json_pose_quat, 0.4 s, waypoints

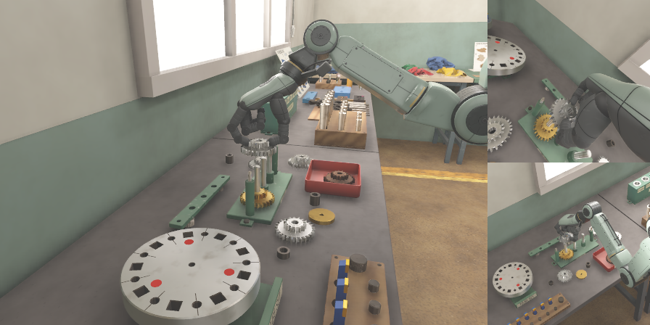R 635 68 144, 1 10 -99, 93 36 5, 23, tips 24 27 129, 23 84 131, 8 54 76, -14 52 68. Base. Camera 417 767 395, 32 -87 -37, -94 -34 -1
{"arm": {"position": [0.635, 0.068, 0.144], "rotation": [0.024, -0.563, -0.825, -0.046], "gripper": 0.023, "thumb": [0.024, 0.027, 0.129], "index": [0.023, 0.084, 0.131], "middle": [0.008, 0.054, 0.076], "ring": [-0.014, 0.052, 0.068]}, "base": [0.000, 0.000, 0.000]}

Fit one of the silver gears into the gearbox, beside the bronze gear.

{"arm": {"position": [0.637, 0.022, 0.126], "rotation": [0.023, -0.549, -0.834, -0.042], "gripper": 0.008, "thumb": [0.024, 0.047, 0.121], "index": [0.026, 0.064, 0.121], "middle": [0.008, 0.053, 0.076], "ring": [-0.014, 0.051, 0.068]}}
